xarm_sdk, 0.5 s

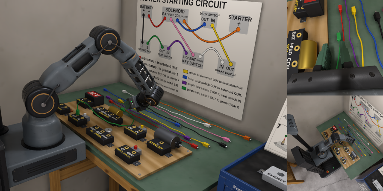R 514 56 911, -2 87 -50, 100 3 1, 22. Base. Camera -314 -972 1448, 62 70 -35, 76 -65 4
arm.set_servo_cartesian([513.6, 56.0, 910.8, 178.8, -60.2, 92.8])
arm.set_gripper_position(198)
base.move(0.0, 0.0, 0.0)

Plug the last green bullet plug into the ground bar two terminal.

arm.set_servo_cartesian([517.9, 89.7, 895.7, 179.7, -60.3, 90.9])
